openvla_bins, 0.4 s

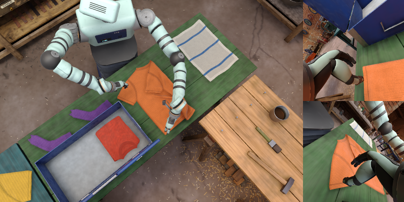R -196 -78 1450, -2 31 95, 89 -44 16, 45, tips 13 11 105, 18 68 106, 4 69 106. L 101 153 1410, -2 31 95, 30 -91 30, 42, tips 13 -12 104, 18 -67 105, 3 -67 105. Base. Camera 1470, 2 -31 -95

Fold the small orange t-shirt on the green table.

125 142 149 128 128 128 102 128 134 127 128 124 127 128 125 127 125 139 144 128 128 128 104 128 125 128 128 130 128 128 130 128 128 128 128
